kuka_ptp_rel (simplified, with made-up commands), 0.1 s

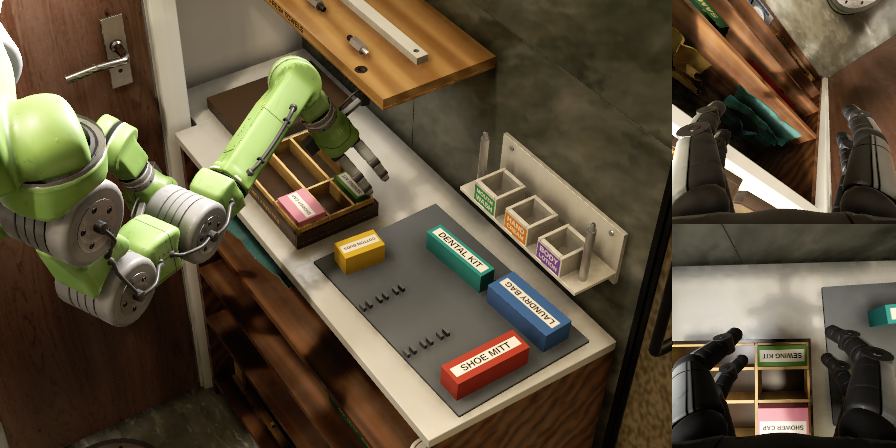R joints -30 16 52 42 136 100 -95, 647 66 894, 47 2 -88, 5 -100 0, 92, tips 18 -54 146, 18 54 147, -18 54 147, -18 -54 147. L joints 1 -46 31 121 148 102 106, 349 205 771, 37 1 -93, -70 66 -27, 126, tips 18 74 147, 18 -74 147, -18 -74 147, -18 74 147. Torso joints 658. Base. Camera -105 -1255 2152, 35 65 -68, 88 -48 -1

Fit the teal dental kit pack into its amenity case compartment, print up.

R: PTP_REL {A1 1.23, A2 -3.60, A3 2.74, A4 2.71, A5 0.34, A6 0.92, A7 -2.24}
R: GRIP(121.7)
R: SET_thumb({thumb_x 0.0, thumb_y -5.3, thumb_z -0.9})
R: SET_index({index_x 0.0, index_y 6.0, index_z -0.9})
R: SET_middle({middle_x 0.0, middle_y 5.8, middle_z -0.9})
R: SET_ring({ring_x 0.0, ring_y -5.9, ring_z -0.9})
